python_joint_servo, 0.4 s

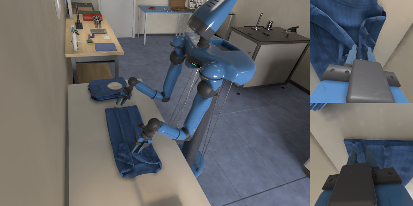R joints 7 2 124 4 -98 84, 510 -253 63, 47 1 -88, -88 0 -47, 31. L joints 8 4 126 4 -103 84, 510 261 84, 46 0 -89, 89 0 46, 30. Torso joints 600. Base. Camera 746 1024 1061, -32 -74 -60, -94 32 10
right.servo_j([0.120, 0.032, 2.169, 0.063, -1.712, 1.470])
right.gripper.move(0.031)
left.servo_j([0.137, 0.073, 2.200, 0.063, -1.795, 1.463])
left.gripper.move(0.030)
torso.move(0.600)
base.move(0.000, 0.000, 0.000)

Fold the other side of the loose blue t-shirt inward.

right.servo_j([0.098, 0.064, 2.237, 0.051, -1.839, 1.493])
left.servo_j([0.096, 0.132, 2.249, 0.044, -1.910, 1.499])
